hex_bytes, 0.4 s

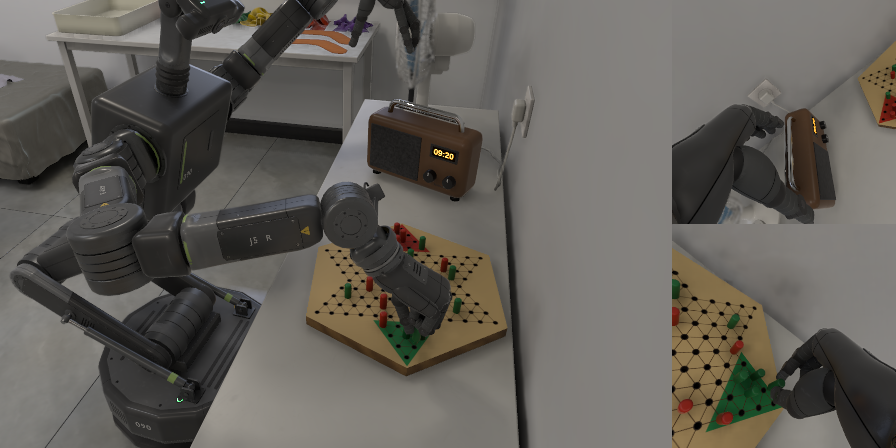R 120 560 538, 0 100 0, 98 0 -21, 0, tips 15 36 124, 16 58 125, 7 45 63, -10 43 56, -22 42 51. L 91 295 1052, 0 100 0, -96 0 29, 96, tips 15 12 123, 21 -106 124, 4 -106 125, -13 -107 122, -28 -104 102. Base. Camera 625, 0 57 82, 100 0 0

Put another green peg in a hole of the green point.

8067FD83F800800800FFF800800800800800800800800800800800800800800800800800800800800800000800800800800800800800800800800800800800800800800800800
